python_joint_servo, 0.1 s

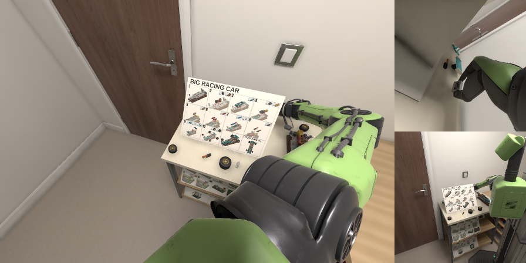R joints -33 76 53 42 45, 363 -671 47, 42 -23 -88, 84 46 28, 15, tips 15 26 124, 15 66 125, 7 45 63, -11 43 56. Torso joints 692. Base. Head -38 52. Camera 109 -47 640, 48 -38 -79, -61 -79 0
arm.servo_j([-0.584, 1.325, 0.930, 0.734, 0.785])
arm.gripper.move(0.015)
arm.move_thumb(0.015, 0.026, 0.124)
arm.move_index(0.015, 0.066, 0.125)
arm.move_middle(0.007, 0.045, 0.063)
arm.move_ring(-0.011, 0.043, 0.056)
torso.move(0.692)
base.move(0.000, 0.000, 0.000)
head.move(-0.662, 0.909)

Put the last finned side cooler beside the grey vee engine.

arm.servo_j([-0.583, 1.323, 0.931, 0.732, 0.783])
arm.gripper.move(0.000)
arm.move_thumb(0.020, 0.068, 0.104)
arm.move_index(0.023, 0.025, 0.103)
torso.move(0.700)
